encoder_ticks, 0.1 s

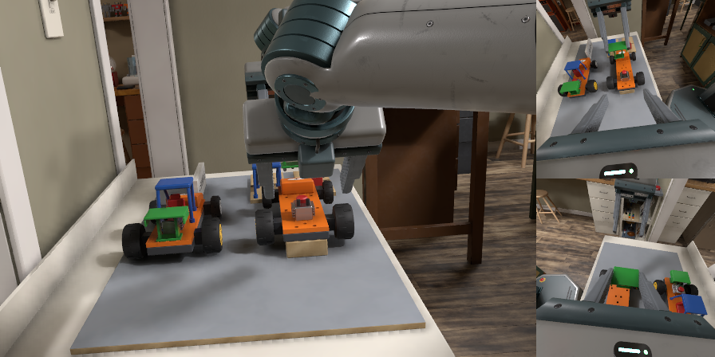R joints 105 56 -111 103 -42 41 -57, 627 -166 161, 14 77 -62, 98 -18 -1, 57. L joints 88 33 -88 83 -48 62 -63, 655 18 152, -15 -75 -64, -98 19 0, 82. Torso joints 612. Camera 813 598 343, -18 -94 -29, -98 21 -7
3237,2684,783,3222,1573,2518,1398,57,3052,2428,1046,2991,1497,2755,1334,82,612

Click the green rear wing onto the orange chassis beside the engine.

3240,2603,757,3241,1547,2425,1463,47,3052,2429,1046,2992,1497,2754,1335,82,611
